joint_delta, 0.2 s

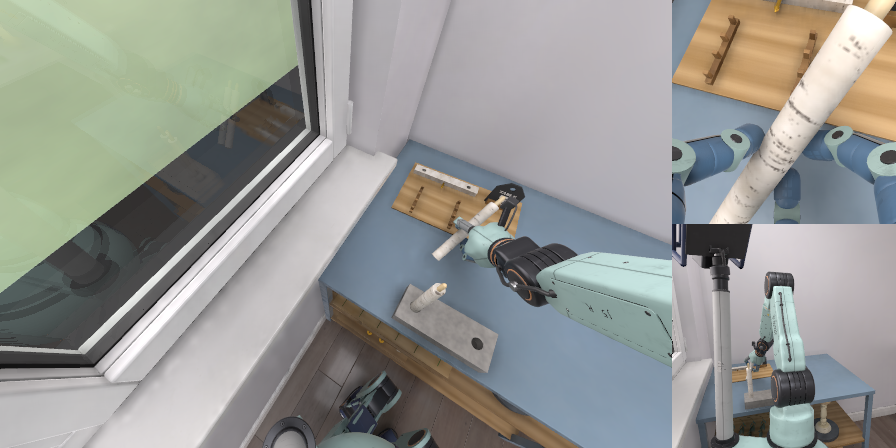R joints -27 17 123 129 14 -21, 442 303 121, 45 50 -74, 27 -87 -41, 25, tips 0 -23 147, 15 12 145, -16 12 145. Torso joints 184. Base. Head 54 60. Camera 17 264 656, 29 40 -87, 81 -59 0

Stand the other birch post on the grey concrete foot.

R547476546425582451486t500508497i497495498m503495498 B500500500
